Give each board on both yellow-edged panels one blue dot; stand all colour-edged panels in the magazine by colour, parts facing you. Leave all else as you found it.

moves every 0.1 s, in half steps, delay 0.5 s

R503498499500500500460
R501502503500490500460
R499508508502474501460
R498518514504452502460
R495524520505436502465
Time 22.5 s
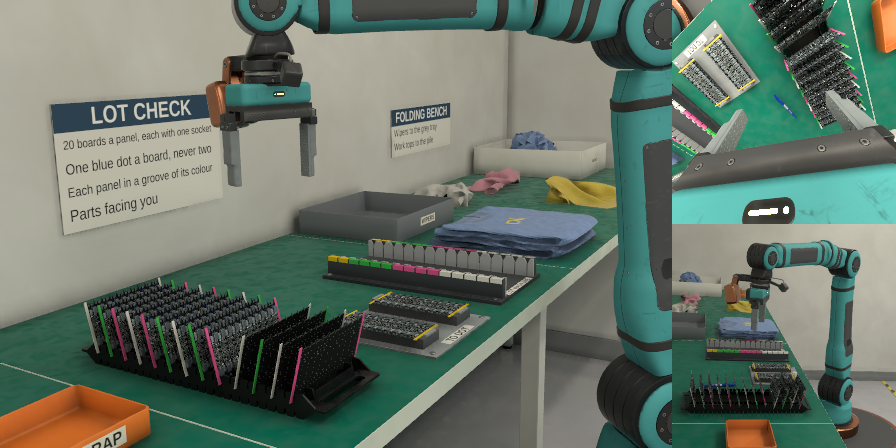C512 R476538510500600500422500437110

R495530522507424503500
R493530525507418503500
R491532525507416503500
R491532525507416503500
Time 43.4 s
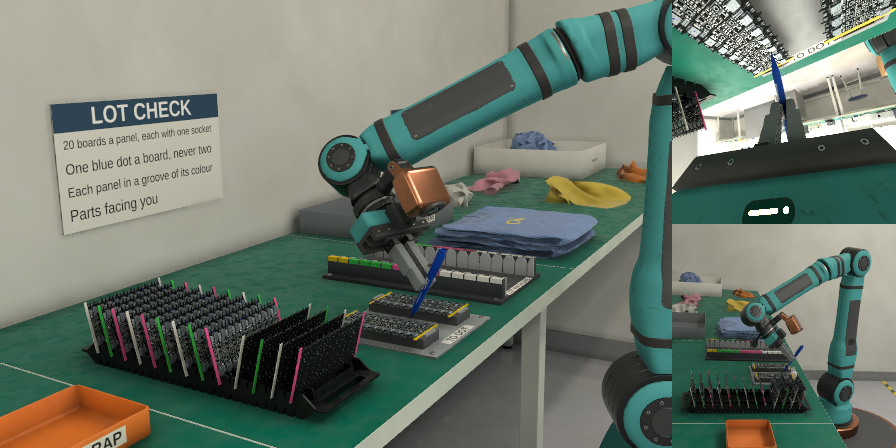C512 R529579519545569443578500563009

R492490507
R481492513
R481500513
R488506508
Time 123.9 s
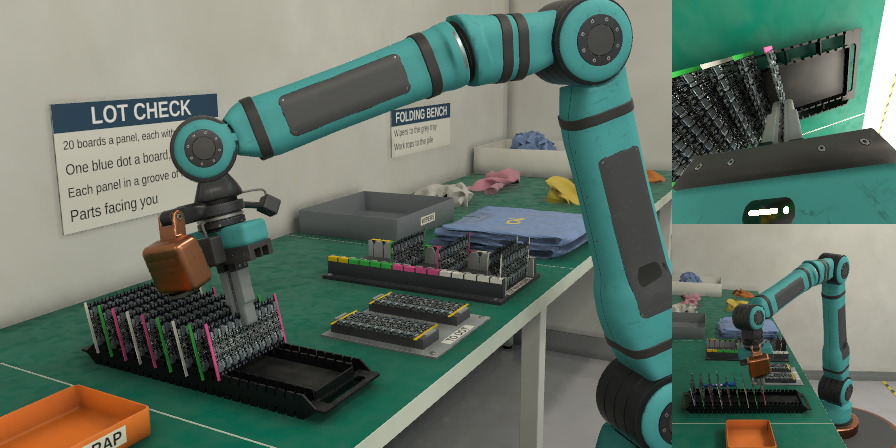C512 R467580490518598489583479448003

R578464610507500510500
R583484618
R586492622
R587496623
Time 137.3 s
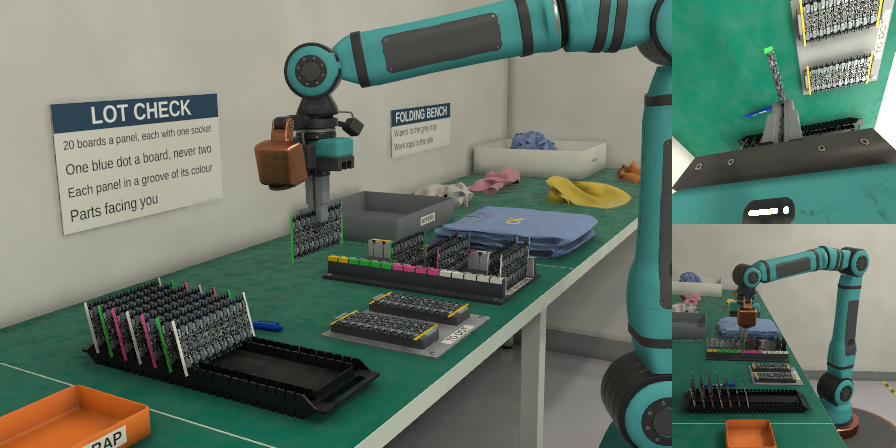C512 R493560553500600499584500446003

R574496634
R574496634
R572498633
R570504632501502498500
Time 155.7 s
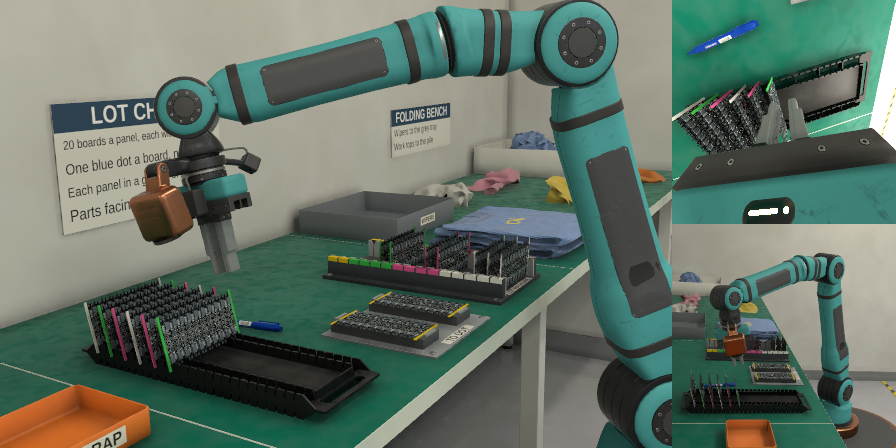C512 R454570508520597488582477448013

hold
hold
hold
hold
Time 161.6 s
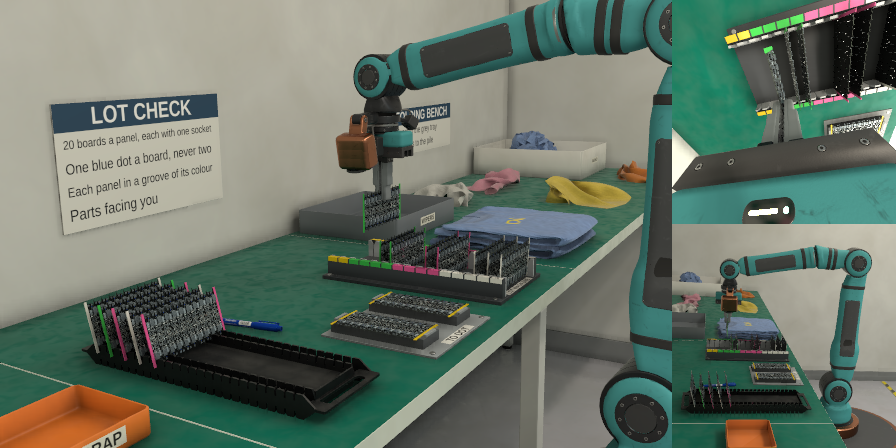C512 R521567618500600500584500446003

hold
hold
hold
hold
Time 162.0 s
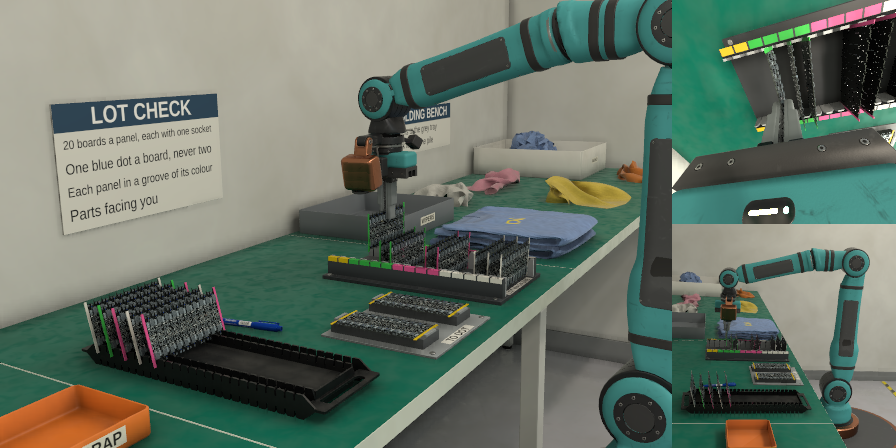C512 R522574620500600500584500446003

hold
R501498498
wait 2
R500514500
R500530500
R500542500
R500546500
R503548499500500500500
R503548499
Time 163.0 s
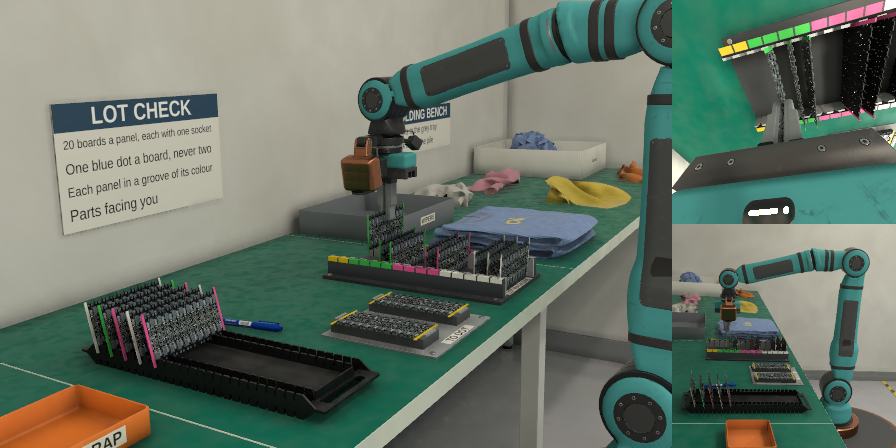C512 R522575620500600500584500446003

R503534499
hold
hold
R500500500
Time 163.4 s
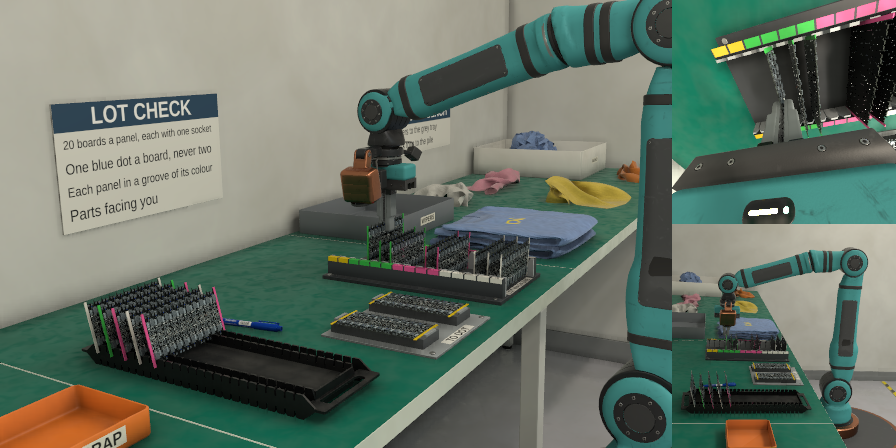C512 R522581620500600500584500446003

hold
hold
R501500498500500500510
hold
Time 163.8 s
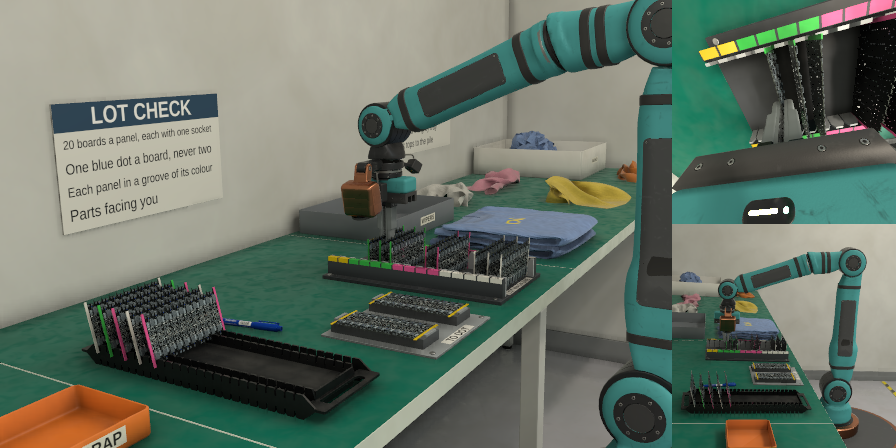C512 R522586620500600500584500446003

hold
hold
R502482501
R502454501
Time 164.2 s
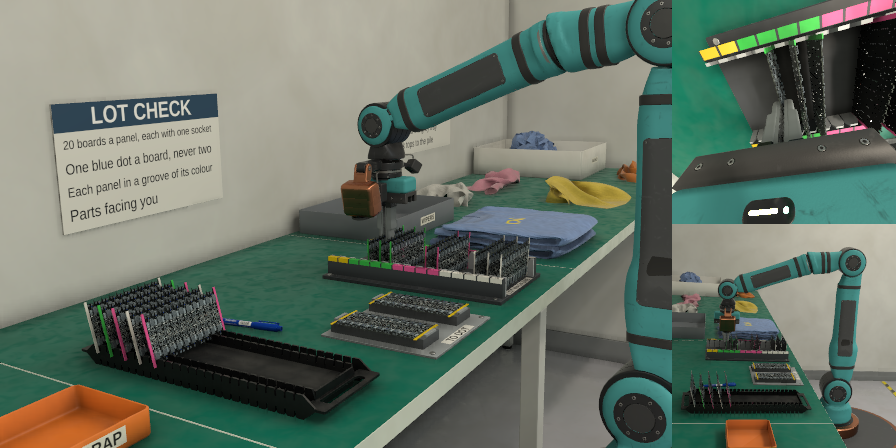C512 R522586620500600500584499446013

R492426488
R477408463499500497500
R457416435
R438442409496500494500
R427468390
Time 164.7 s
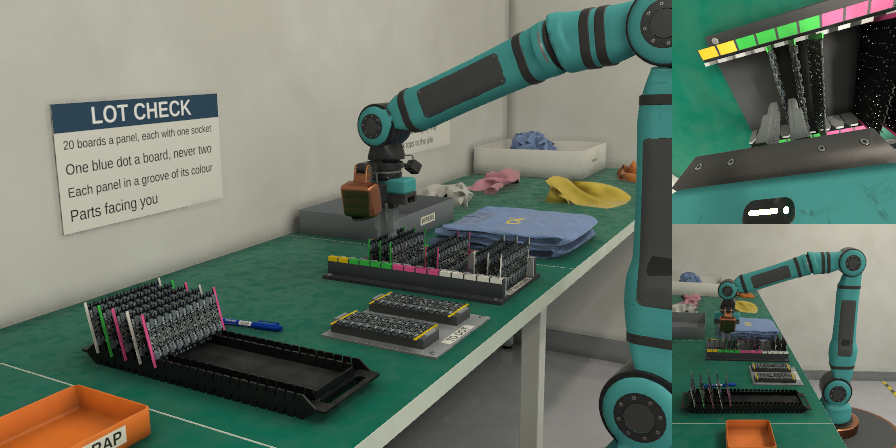C512 R522586620500600500584499446013

R420488381494500493500
R417494377
R418496375494498493500
R415498376
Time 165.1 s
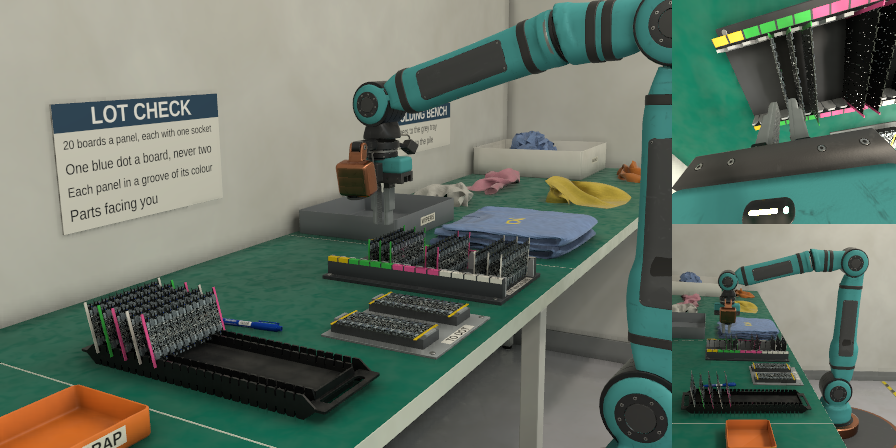C512 R519575616501600499584499446013

R415498376494498495500
R415498376494500495500
R415498376494500495500
R417498377496500494500
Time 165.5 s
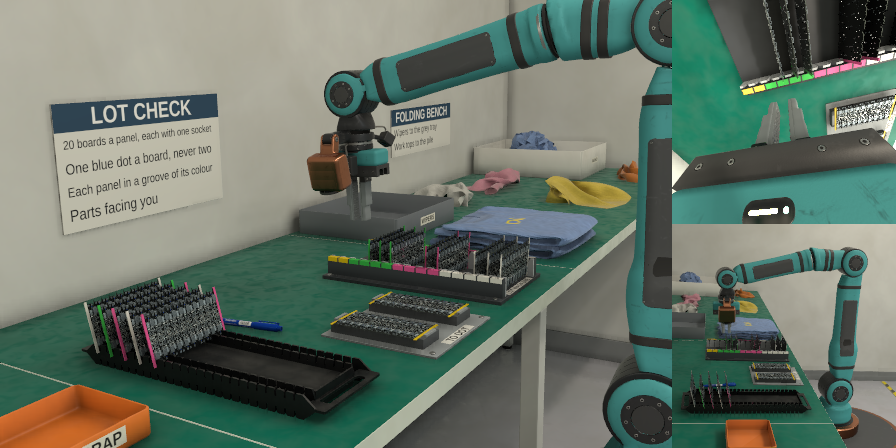C512 R505571596505600498584495446013

R418498375496500494500
R418498375496500494500
R415498376494500495500
R415496376494500495500
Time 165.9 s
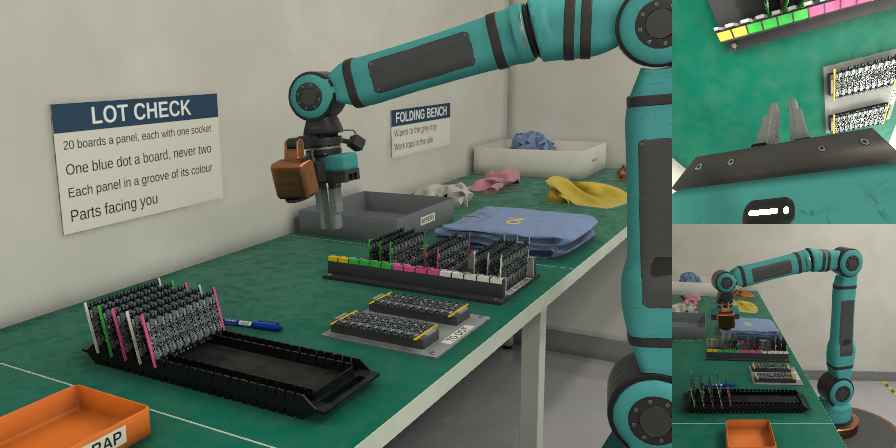C512 R491570577508600495584491446013

R415498376494500495500
R417496377494500495500
R417498377494500493500
R416498379
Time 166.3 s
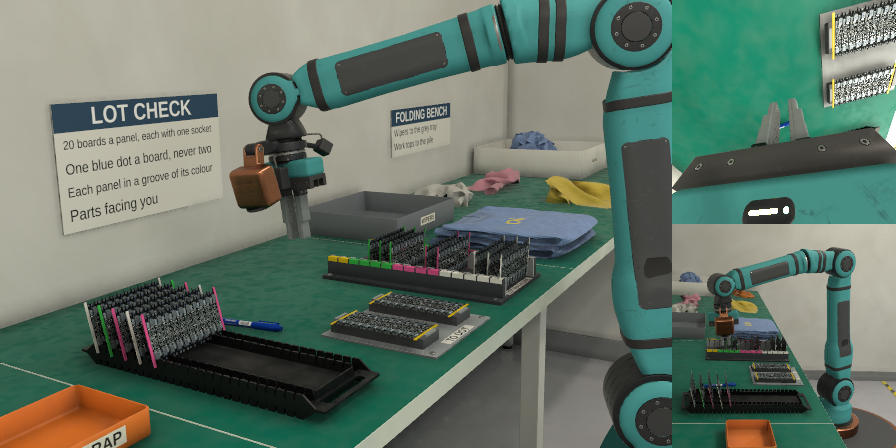C512 R478570558512599494584487447013

R417498377496500494500
R417498377495500496500
R418500380494500495500
R428508393495500496500
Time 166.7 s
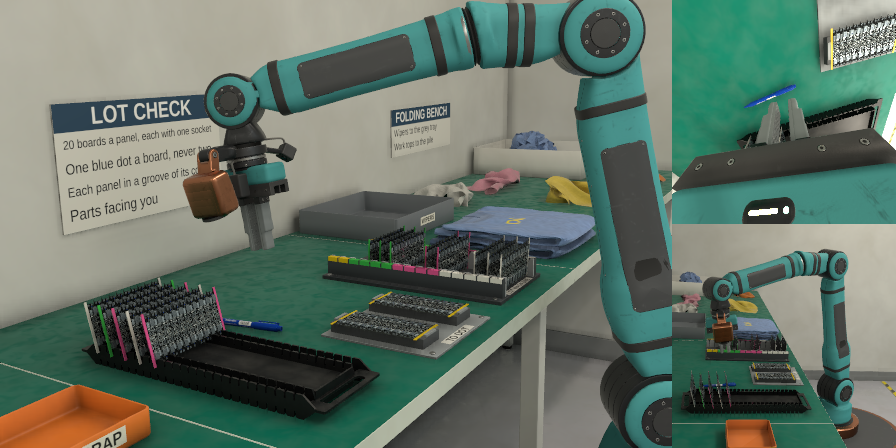C512 R464570539515598491583482447013

R443518413495500496500
R463522442
R482516468
hold
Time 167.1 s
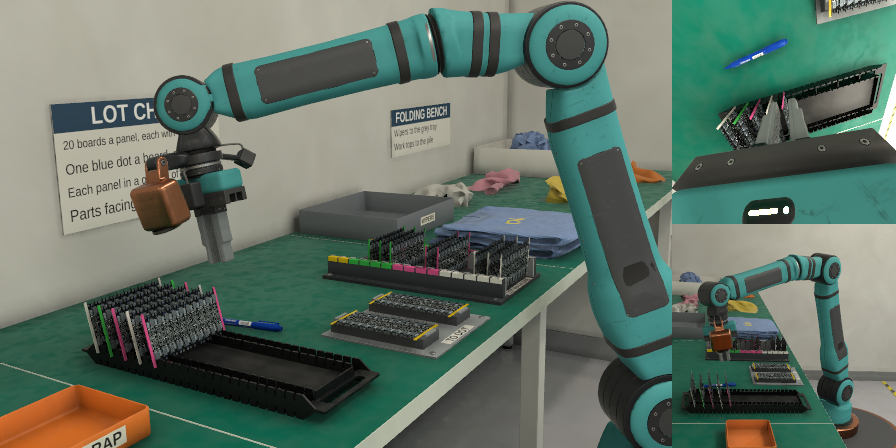C512 R453570523518598489582479447013

hold
hold
hold
hold
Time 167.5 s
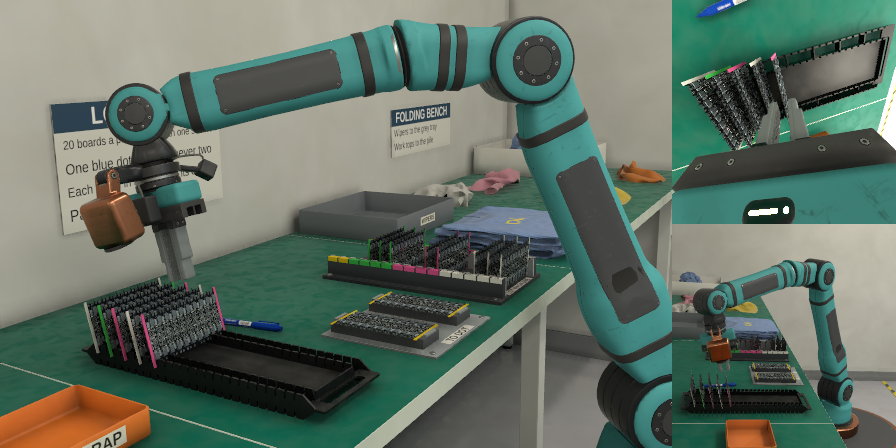C512 R441573507521597487582476448013

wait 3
R504496502
hold
hold
R508516497
R511538494
R515554491
R514556493
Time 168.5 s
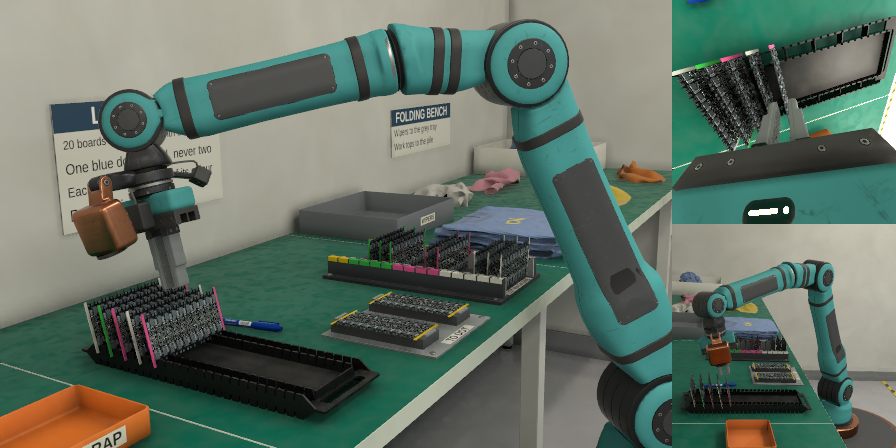C512 R441574506521597487582476448013

R511540494
hold
R505506498500500500500
hold
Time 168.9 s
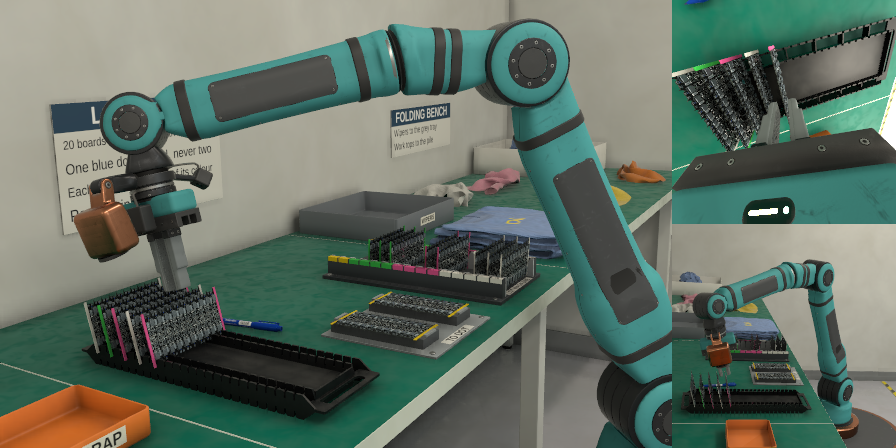C512 R442577506521597487582476448013

hold
R502498501500500500486
hold
hold
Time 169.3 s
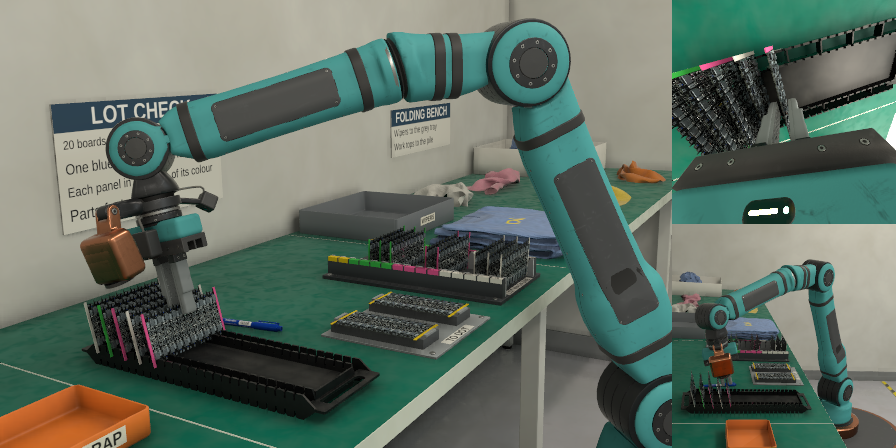C512 R443583505521597487582475448013

hold
R503494499
R503482499503500503500
R503466499505500509500
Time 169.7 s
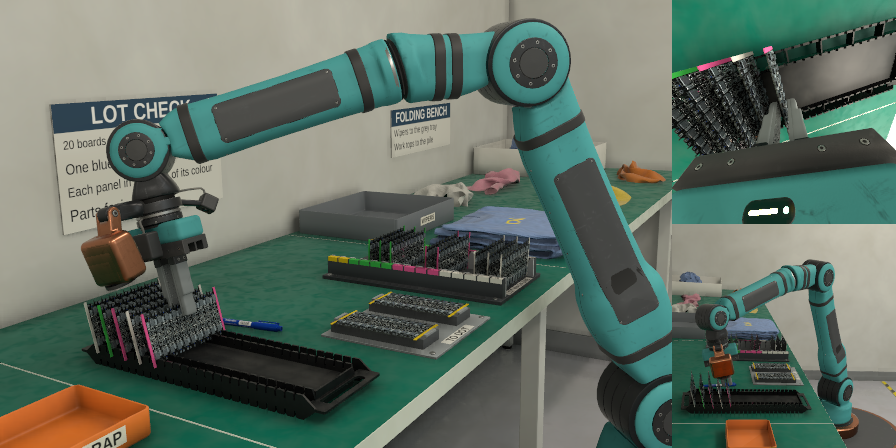C512 R443584505521597487582475448004

R503440499509500515500
R505418502513500521500
R516394514516500527500
R533384530519500531500
R558402557515500526500
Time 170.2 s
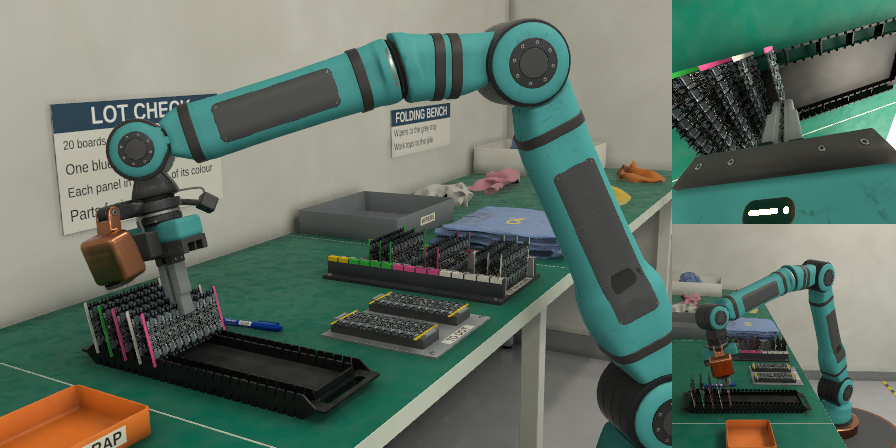C512 R443582505520597488582477448003

R579432582510500518500
R595466600505500509500
R603484608
R607494607
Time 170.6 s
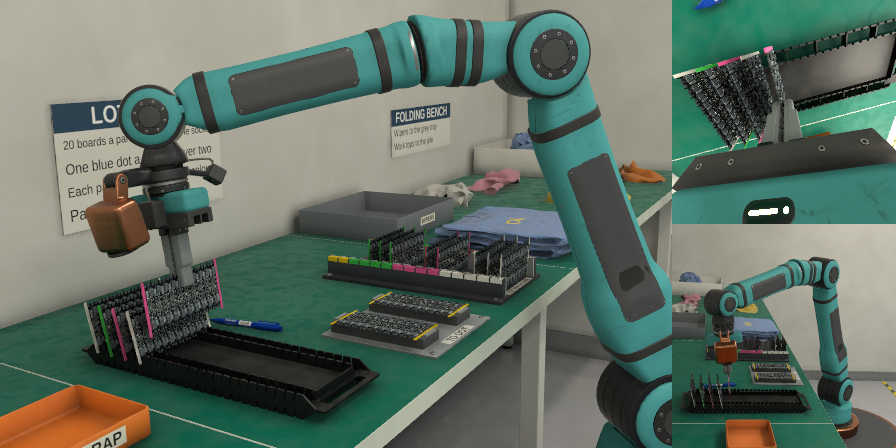C512 R445568507508600495584491447003

R609496608
R609496608
R608496610
R608496610
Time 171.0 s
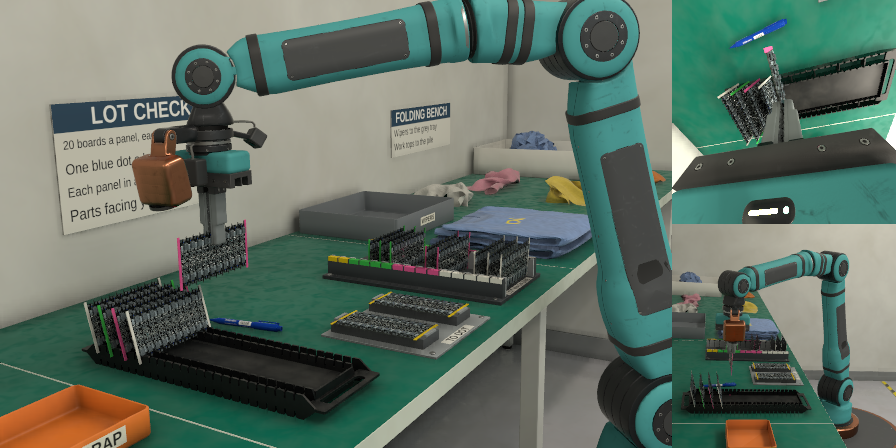C512 R458560520500600499584500446003

R608496610
R608496610
R608496610
R608496610
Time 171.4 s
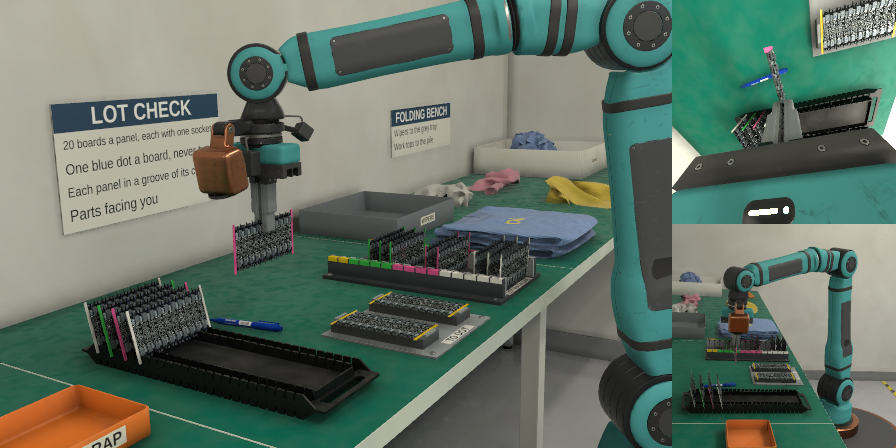C512 R474560537499600499585500447003

R608496610
R608498610503502499500
R608498610
R607496609
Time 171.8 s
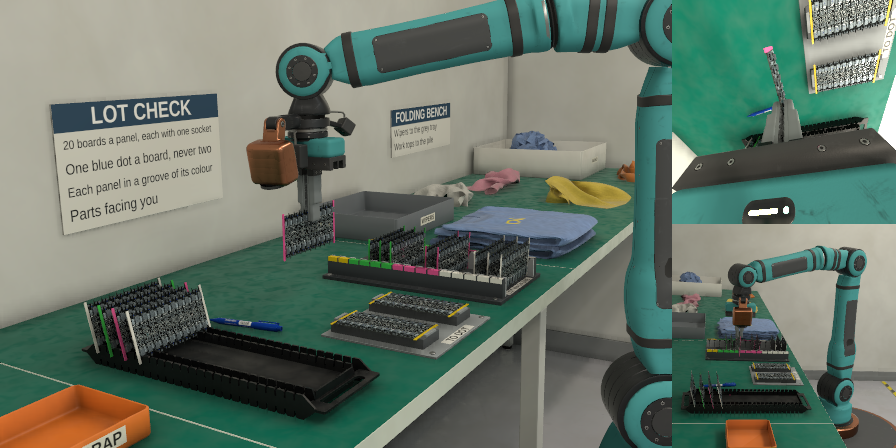C512 R491560554499600499585500447003

R607496609
R607496609
R608498610
R607500609
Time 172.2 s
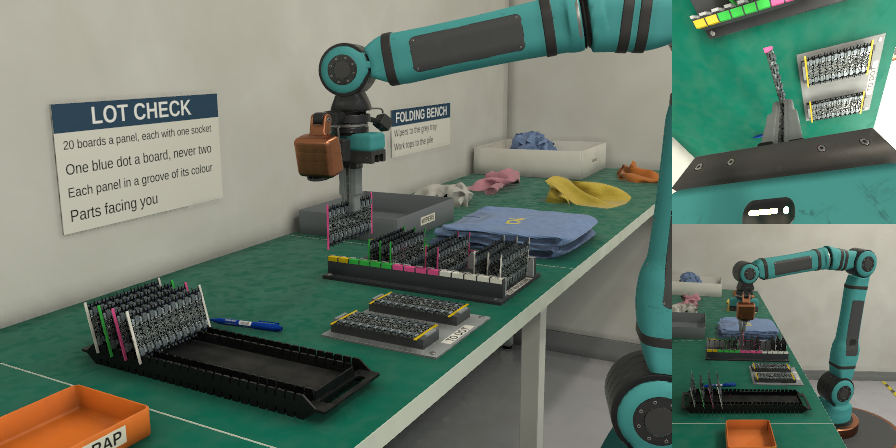C512 R508560571499600500584500446003

R604506606
R590532593
R572560574
R547578547
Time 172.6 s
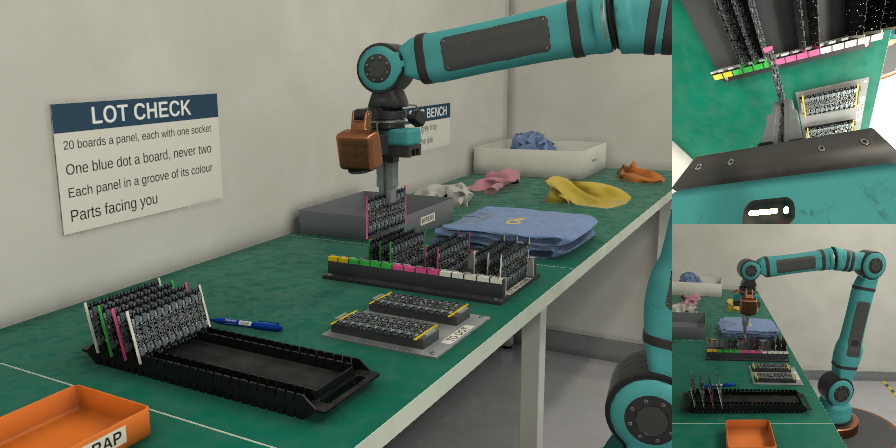C512 R524560588499600500584500446003

R526578525
R511556509500500500500
hold
hold
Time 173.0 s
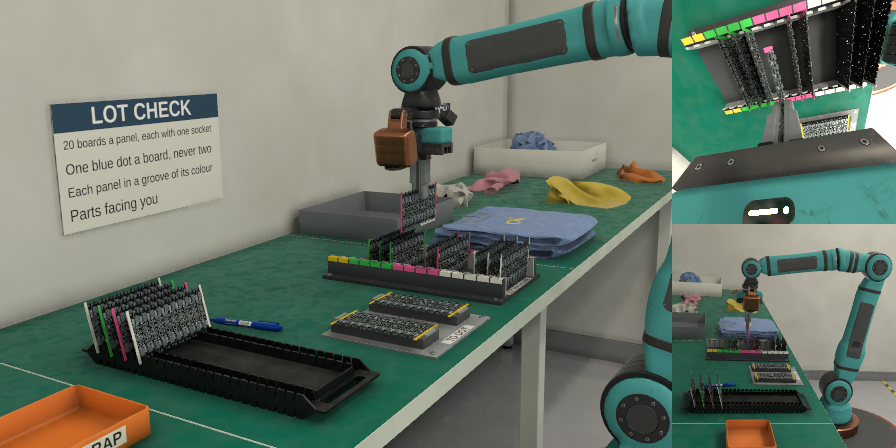C512 R539564603499600500584500446003

hold
hold
hold
hold
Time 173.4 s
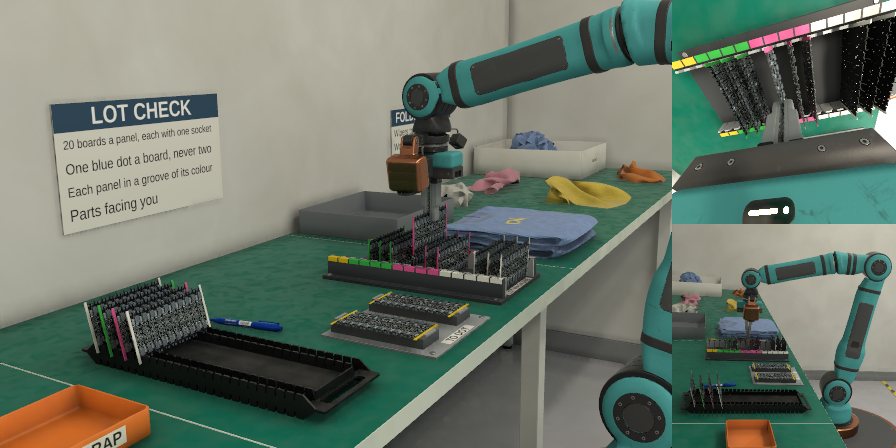C512 R542574607500600500584500446003

hold
hold
R499498497
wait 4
R500514500
R500530500
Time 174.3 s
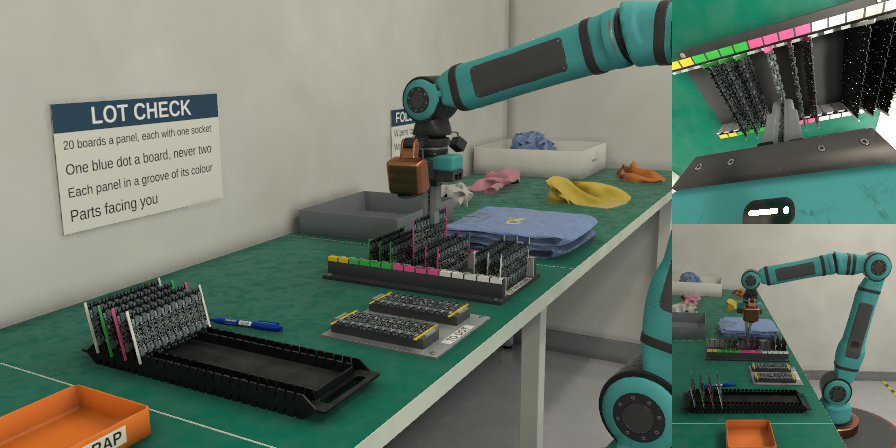C512 R542574607500600500584500446003

R500544500
R503548499
R503548499
R503548499500500500500
R501534498
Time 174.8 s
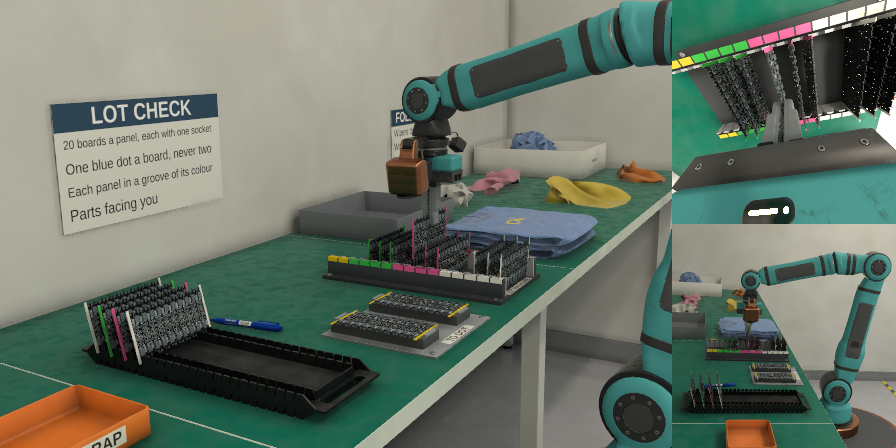C512 R542576607500600500584500446003

R501518498
hold
hold
hold
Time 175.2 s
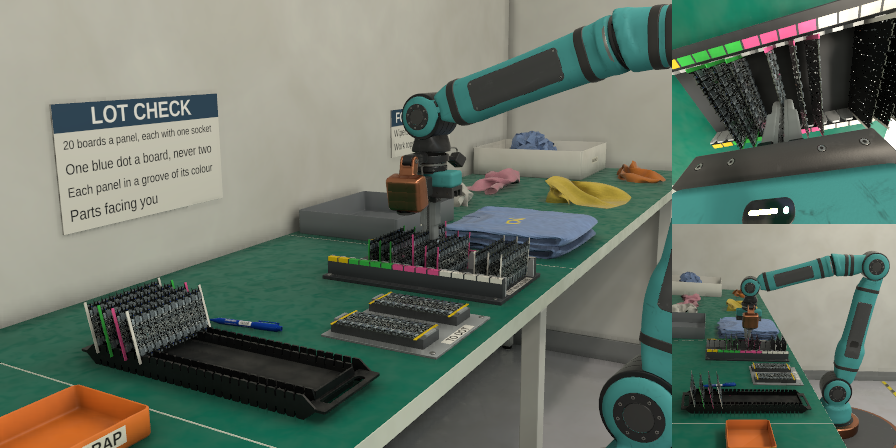C512 R542584607500600500584500446003

R501500498500500500510
hold
hold
hold
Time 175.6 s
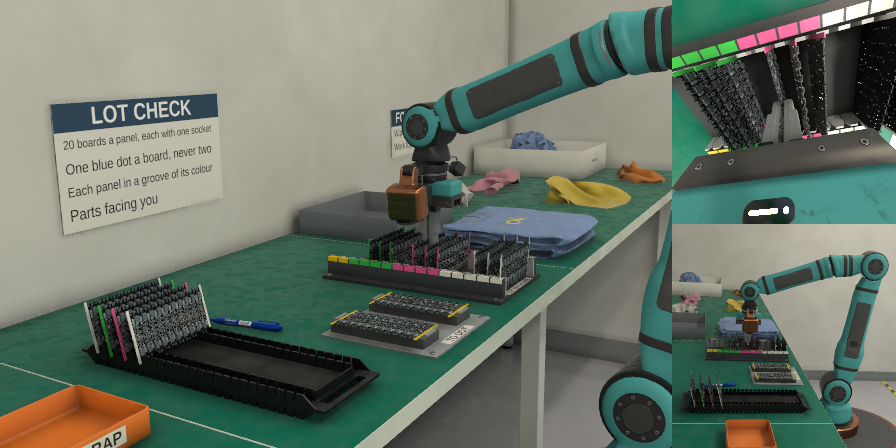C512 R542586607500600500584500446003

R502492501
R500468500
R497438497
R479414478499500497500
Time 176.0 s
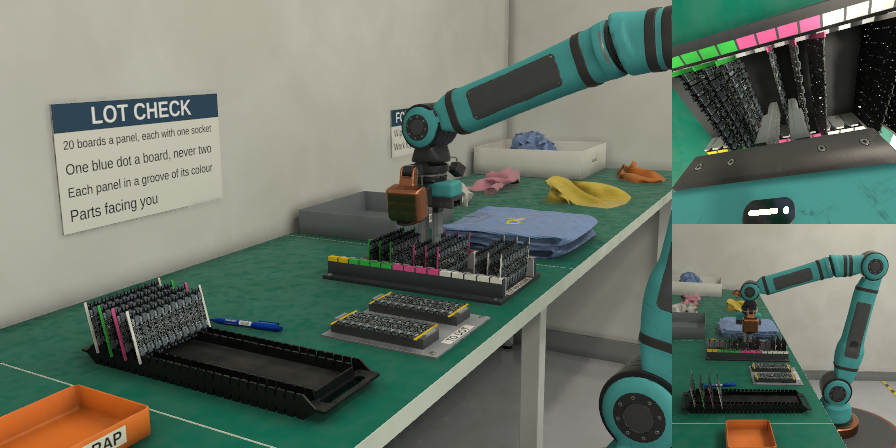C512 R542587607500600500584500446013

R456408456
R426430430498500495500
R406458412496500494500
R394482400
R389492395494500495500
